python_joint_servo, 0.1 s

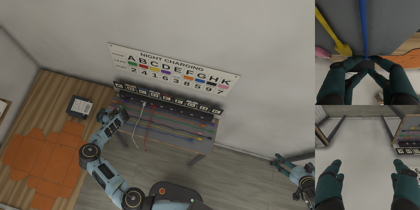R joints 26 77 22 132 -91 109 128, 391 -349 1229, 57 0 -82, 0 100 0, 112, tips 19 -66 131, 19 66 131, -19 66 131, -19 -66 131. L joints 72 68 -104 81 43 -78 33, 445 600 867, -1 71 -70, -100 -2 0, 15, tips 19 14 131, 19 -17 131, -19 -6 131, -19 8 131. Torso joints 741. Base. Camera 150 156 2227, 32 9 -94, 27 -96 0
right.servo_j([0.453, 1.337, 0.388, 2.305, -1.594, 1.895, 2.239])
right.gripper.move(0.112)
right.move_thumb(0.019, -0.066, 0.131)
right.move_index(0.019, 0.066, 0.131)
right.move_middle(-0.019, 0.066, 0.131)
right.move_ring(-0.019, -0.066, 0.131)
left.servo_j([1.251, 1.188, -1.811, 1.411, 0.754, -1.363, 0.577])
left.gripper.move(0.015)
left.move_thumb(0.019, 0.014, 0.131)
left.move_index(0.019, -0.017, 0.131)
left.move_middle(-0.019, -0.006, 0.131)
left.move_ring(-0.019, 0.008, 0.131)
torso.move(0.741)
base.move(0.000, 0.000, 0.000)

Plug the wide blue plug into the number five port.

left.gripper.move(0.000)
left.move_thumb(0.019, 0.002, 0.126)
left.move_index(0.019, 0.002, 0.123)
left.move_middle(-0.019, 0.010, 0.121)
left.move_ring(-0.019, -0.009, 0.122)
